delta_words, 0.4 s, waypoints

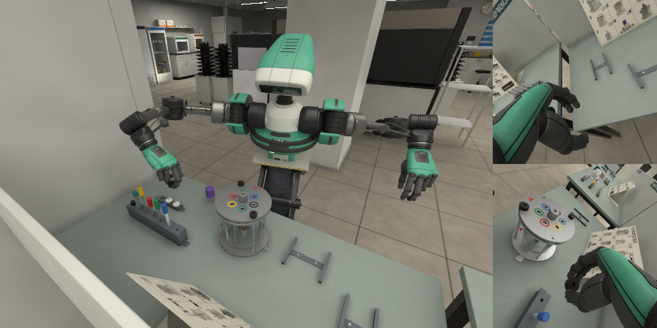R -257 434 617, -1 100 -1, 87 1 -50, 17, tips 14 31 124, 24 62 125, 6 64 126, -10 43 56, -22 42 51. L 502 440 570, -1 100 0, 29 0 96, 46, tips 15 -16 124, 24 -77 125, 6 -77 125, -10 -40 66, -22 -39 60. Base. Camera 703, 0 51 86, 100 1 0

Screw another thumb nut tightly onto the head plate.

R right 129 down 13 near 6 ccw 21 close 15t500511497i499496499m499491497r500500500l500500500 L right 0 close 1t500500500i500500500r500500500l500500500 B500500500
